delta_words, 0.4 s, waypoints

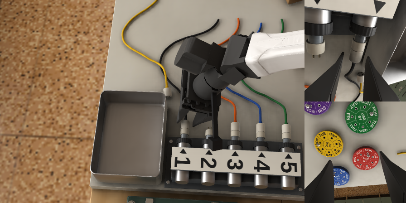R 3 966 968, 4 100 1, -2 2 -100, 75. L -15 1036 447, -41 91 4, -90 -42 8, 36. Camera 1087, -8 90 43, 100 9 0

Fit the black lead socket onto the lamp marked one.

R right 0 L right 18 up 63 tipnear 1 ccw 1 open 38
